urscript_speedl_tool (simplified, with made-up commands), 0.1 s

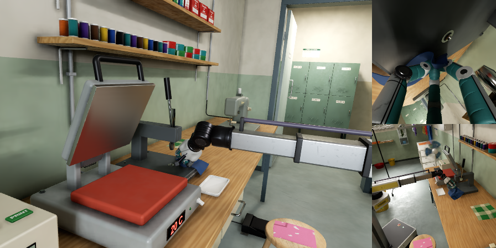R 8 371 1038, -26 65 71, -36 -75 55, 0, tips 0 -6 147, 6 6 147, -3 3 146. Camera 435, 1 20 98, 100 -5 0

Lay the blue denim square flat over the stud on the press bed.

speedl(in_tool([0.129, 0.004, -0.017, -0.04, 0.27, 0.11]), a=5)
rq_move(176)
set_thumb([0.000, 0.000, 0.000])
set_index([0.000, 0.000, 0.000])
set_middle([0.000, 0.000, 0.000])
